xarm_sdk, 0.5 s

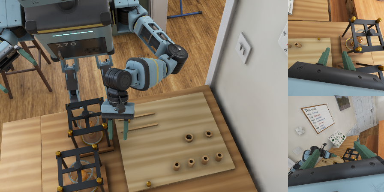R 516 -143 449, 75 66 -7, 63 -75 -20, 110. L 650 133 212, 59 -14 -79, -22 -98 1, 40. Base. Camera 1162 147 1134, -59 9 -81, 17 99 -1
right.set_servo_cartesian([516.1, -143.4, 448.9, -109.0, -77.7, -30.3])
right.set_gripper_position(850)
left.set_servo_cartesian([649.6, 133.0, 211.9, 179.6, -37.5, -12.5])
left.set_gripper_position(311)
base.move(0.0, 0.0, 0.0)

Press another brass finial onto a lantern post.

right.set_servo_cartesian([515.9, -143.7, 449.0, -108.8, -77.7, -30.4])
left.set_servo_cartesian([723.8, 186.9, 141.3, 179.5, -38.7, -6.4])
base.move(-0.1, 0.2, 0.0)
